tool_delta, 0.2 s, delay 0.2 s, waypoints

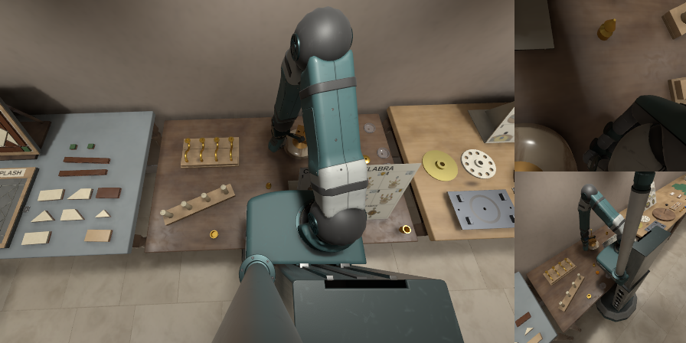R 119 820 458, 45 76 47, -64 64 -42, 0, tips 15 43 118, 21 46 124, 6 45 122. Base. Head 0 69. Camera 898, 0 93 36, 100 0 0

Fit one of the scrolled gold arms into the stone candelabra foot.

R582476508499497488500t499500499i502499501m498500501 B500500500 E500495
